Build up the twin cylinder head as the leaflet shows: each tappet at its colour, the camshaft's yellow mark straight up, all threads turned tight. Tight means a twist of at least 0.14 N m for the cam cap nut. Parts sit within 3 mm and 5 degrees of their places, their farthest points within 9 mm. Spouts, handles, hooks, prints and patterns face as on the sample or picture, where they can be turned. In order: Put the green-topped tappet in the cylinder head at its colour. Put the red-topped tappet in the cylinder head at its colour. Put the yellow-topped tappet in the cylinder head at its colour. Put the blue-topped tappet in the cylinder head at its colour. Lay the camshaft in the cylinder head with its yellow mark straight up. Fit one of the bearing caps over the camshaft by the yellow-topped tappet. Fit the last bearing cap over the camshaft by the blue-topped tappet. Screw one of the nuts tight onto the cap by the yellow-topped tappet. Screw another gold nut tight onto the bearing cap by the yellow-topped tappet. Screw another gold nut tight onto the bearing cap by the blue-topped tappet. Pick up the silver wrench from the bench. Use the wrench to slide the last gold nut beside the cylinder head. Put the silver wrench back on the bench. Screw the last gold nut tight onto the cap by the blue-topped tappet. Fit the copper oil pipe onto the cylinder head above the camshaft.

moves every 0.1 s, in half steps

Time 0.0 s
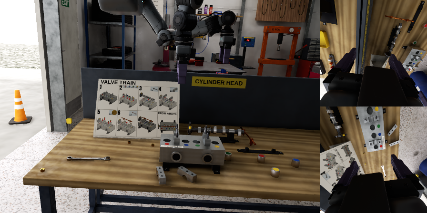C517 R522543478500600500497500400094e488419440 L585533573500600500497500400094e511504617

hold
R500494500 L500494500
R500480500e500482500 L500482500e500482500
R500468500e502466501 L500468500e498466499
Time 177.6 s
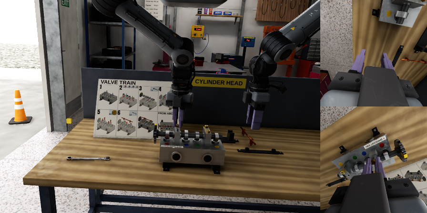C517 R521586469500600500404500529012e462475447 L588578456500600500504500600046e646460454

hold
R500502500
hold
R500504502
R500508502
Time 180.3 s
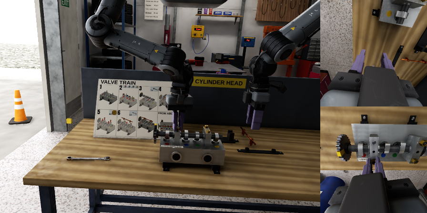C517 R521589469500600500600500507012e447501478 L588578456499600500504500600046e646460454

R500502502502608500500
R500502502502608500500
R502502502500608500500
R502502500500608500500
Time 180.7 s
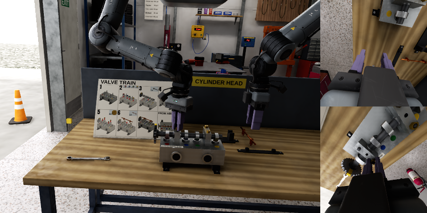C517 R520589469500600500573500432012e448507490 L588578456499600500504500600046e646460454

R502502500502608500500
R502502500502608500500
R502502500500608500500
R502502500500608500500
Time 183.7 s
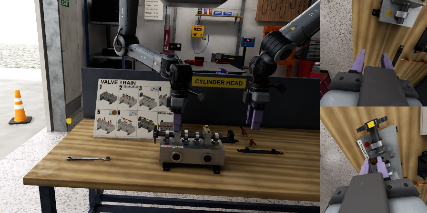C517 R520589469500600500519500598022e462514534 L588578456500600500504500600046e646460454

R502500500500432500500
R500500500500402500500
R498500500500394500500
R500500500502394500500
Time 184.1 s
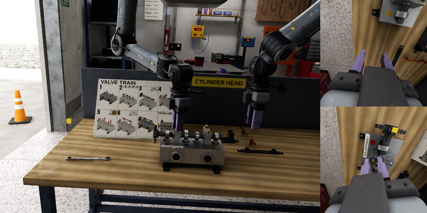C517 R521589469500600500456500590022e459514532 L588578456500600500504500600046e646460454

R500500500502396500500
R502500498500396498500
R500500500500396498500e491502476
R500500500500396500500
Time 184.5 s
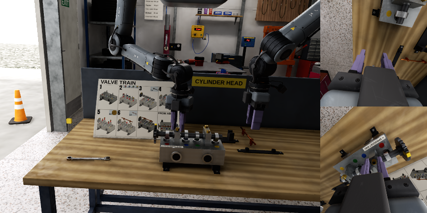C517 R521589469500600500405500530022e457514528 L588578456500600500504500600046e646460454

R498500498500394500500
R500500502502394500500
R500500502502396500500
R502500500500396500500
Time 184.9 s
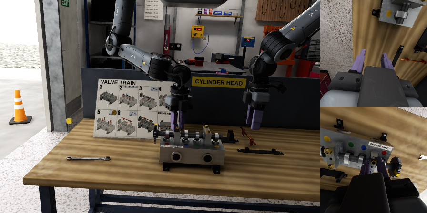C517 R521589469500600500413500451022e455514521 L588578456500600500504500600046e646460454

R500500500500394500500
R500500500502394500500e490494442
R500502500502396500500
R500500498500396500500
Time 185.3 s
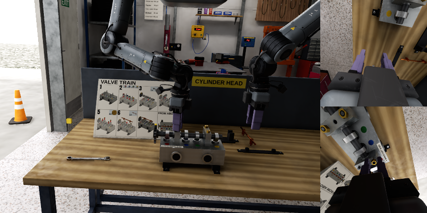C517 R521589469500600500476500403022e452513509 L588578456500600500504500600046e646460454

R500500500500396500500
R500502500502396500500
R502500500502394500500
R500500500500394500500
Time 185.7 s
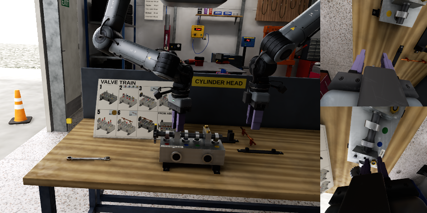C517 R521589469500600500545500411022e449509494 L588578456500600500504500600046e646460454

R498500500500396500500
R500500500500396500500
R502500500502394498500
R502500500502394498500
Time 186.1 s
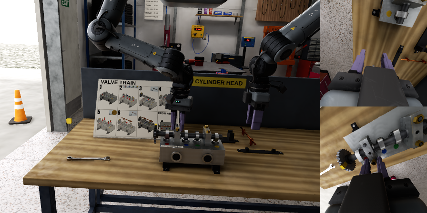C517 R521589469500600500598500482022e448503481 L588578456500600500504500600046e646460454

R500498500500396500500
R502498500500396500500
R502500500500394500500
R500500500500394500500
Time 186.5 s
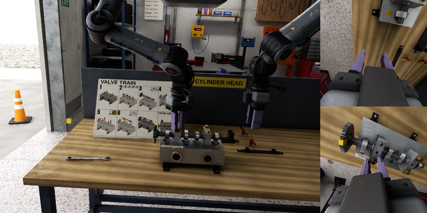C517 R521589469500600500581500559022e449496470 L588578456500600500504500600046e646460454

R498500500500394500500
R500500500500394498500
R500500500502394498500e513472463
R500500500500394500500
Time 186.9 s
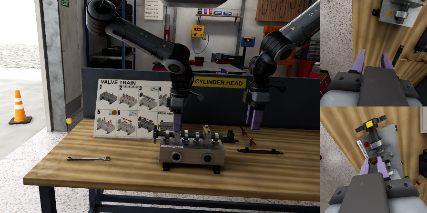C517 R520589469500600500513500599022e452489461 L588578456500600500504500600046e646460454

R502498500500394500500
R502498500500394500500
R500500500500396500500
R498500500500420500500
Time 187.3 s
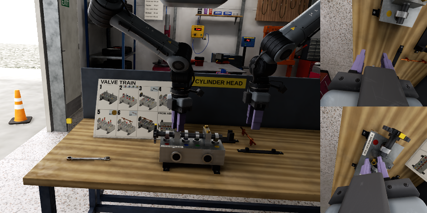C517 R521589469500600500437500577022e457482453 L588578456500600500504500600046e646460454

R500500500500462500500
hold
hold
R500500500500500500478
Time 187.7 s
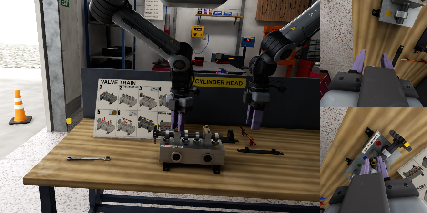C517 R521589469500600500425500566022e459480451 L588578456500600500504500600046e646460454

hold
hold
hold
hold
hold
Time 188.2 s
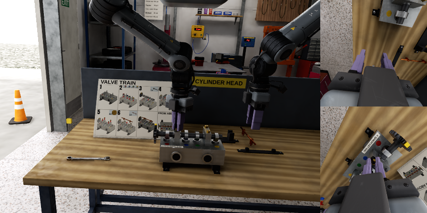C517 R521589469500600500424500565012e459480451 L588578456500600500504500600046e646460454

R500500500500524500500
R500500500500566500500
R500500500500594500500
R500500500502600500500
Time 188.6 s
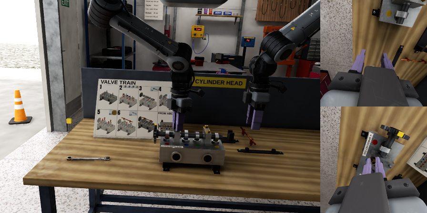C517 R521589469500600500459500591012e456484455 L588578456500600500504500600046e646460454

R500500500502602500500
R500500500500602500500
R500500500500602500500
R500500500500602500500
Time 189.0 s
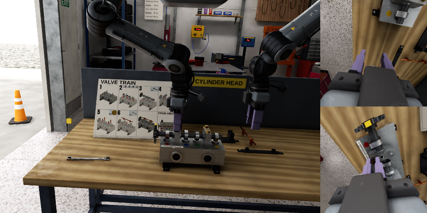C517 R521589469500600500525500597012e451491463 L588578456500600500504500600046e646460454

R500500500500602500500e486534547
R500500502500602500500
R500500502500602500500
R500500502502602500500
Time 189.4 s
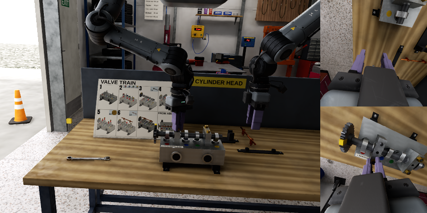C517 R521589469500600500591500541012e448498473 L588578456500600500504500600046e646460454

R500500502502602500500
R500500502500600500500
R500500502500600500500
R500500502502602500500
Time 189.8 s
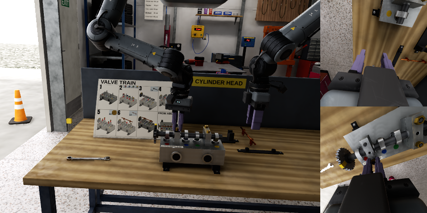C517 R520589469500600500597500475012e447504483 L588578456500600500504500600046e646460454

R502500502502602500500
R502500502500602500500
R502500502500602500500
R502500500502602500500
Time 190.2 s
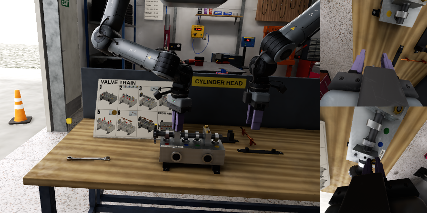C517 R520589469500600500550500414012e449509496 L588578456500600500504500600046e646460454

R502500500502602500500
R502500500500602500500
R502500500500602500500
R502500500500602500500
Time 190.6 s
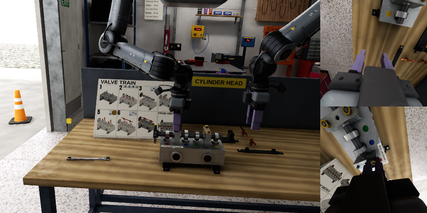C517 R520590469500600500465500406012e453513510 L588578456500600500504500600046e646460454

R502500500500602500500
R502500500500600500500
R502500500500600500500
R500500498500602500500
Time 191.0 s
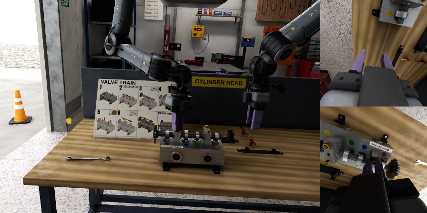C517 R521590469500600500414500449012e455514522 L588578456500600500504500600046e646460454

R500500498500602500500
R500500498500602500500
R500500498500602500500
R500500498500602500500
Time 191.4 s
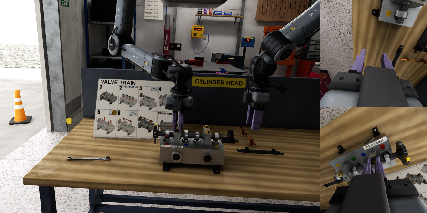C517 R521590469500600500407500536012e457514529 L588578456500600500504500600046e646460454

R500500498500576500500
R498500498500536500500
hold
hold
